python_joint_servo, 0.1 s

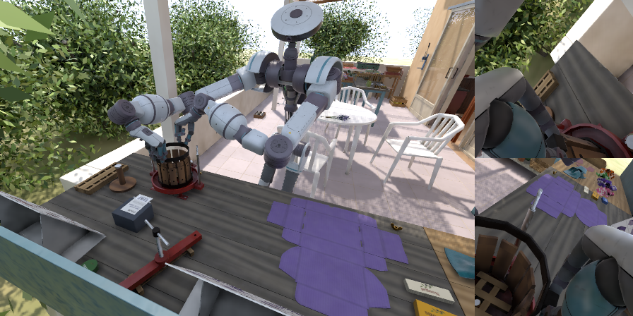R joints 76 31 -48 63 95 -103 -82, 757 -220 226, -7 -3 -100, -37 93 0, 7, tips 23 38 153, 24 76 154, 9 56 79. L joints 72 5 -73 104 35 -78 13, 570 -291 229, 29 11 -95, -37 93 0, 6, tips 21 -40 153, 23 -77 156, 9 -55 79. Torso joints 542. Base. Camera 1170 630 743, -65 -57 -49, -67 74 4
right.servo_j([1.321, 0.539, -0.840, 1.095, 1.654, -1.806, -1.431])
right.gripper.move(0.007)
right.move_thumb(0.023, 0.038, 0.153)
right.move_index(0.024, 0.076, 0.154)
right.move_middle(0.009, 0.056, 0.079)
left.servo_j([1.263, 0.093, -1.271, 1.815, 0.611, -1.364, 0.224])
left.gripper.move(0.006)
left.move_thumb(0.021, -0.040, 0.153)
left.move_index(0.023, -0.077, 0.156)
left.move_middle(0.009, -0.055, 0.079)
torso.move(0.542)
base.move(0.000, 0.000, 0.000)

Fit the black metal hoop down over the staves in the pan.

right.servo_j([1.308, 0.539, -0.844, 1.106, 1.644, -1.793, -1.429])
right.gripper.move(0.000)
right.move_thumb(0.025, 0.074, 0.138)
right.move_index(0.031, 0.041, 0.139)
right.move_middle(0.009, 0.055, 0.080)
left.servo_j([1.246, 0.095, -1.280, 1.822, 0.594, -1.354, 0.233])
left.gripper.move(0.000)
left.move_thumb(0.027, -0.076, 0.138)
left.move_index(0.031, -0.039, 0.138)
left.move_middle(0.009, -0.056, 0.078)
